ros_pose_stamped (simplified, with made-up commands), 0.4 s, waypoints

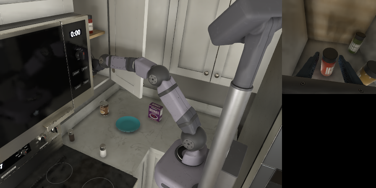R 799 20 480, 86 11 -50, 13 -99 1, 62. Camera -100 659 996, 48 -71 -51, -81 -58 5
pose: {position: {x: 0.7994, y: 0.0198, z: 0.4796}, orientation: {x: -0.866, y: -0.057, z: -0.497, w: 0.029}}
gripper: {position: 0.0616}

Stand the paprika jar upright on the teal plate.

pose: {position: {x: 0.7991, y: 0.0202, z: 0.4797}, orientation: {x: -0.865, y: -0.057, z: -0.498, w: 0.029}}
gripper: {position: 0.0270}
